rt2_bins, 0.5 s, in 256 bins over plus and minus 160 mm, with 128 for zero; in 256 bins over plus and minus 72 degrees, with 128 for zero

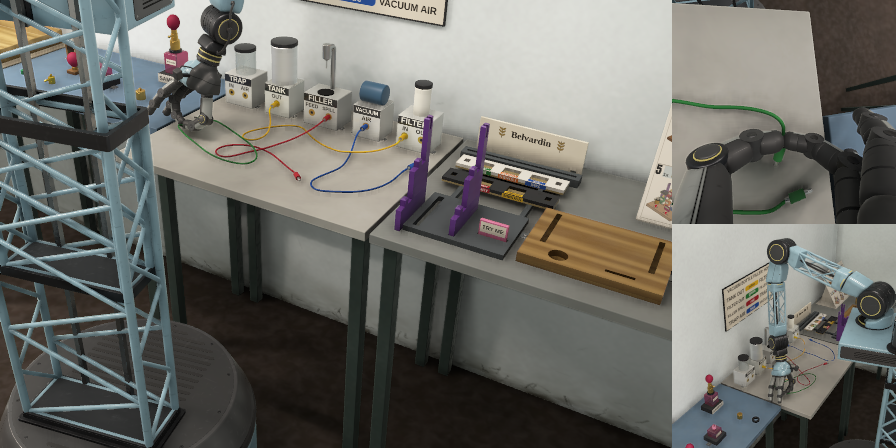R 452 42 24, -26 31 -91, 37 91 20, 0, tips 0 -12 158, 30 94 177, 0 8 161, -30 94 176. Camera -1152 -865 830, 82 25 -52, 31 -95 3

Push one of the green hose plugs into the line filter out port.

0 127 107 147 128 126 128 255 128 128 128 128 128 128 128 128 128 128 128 128
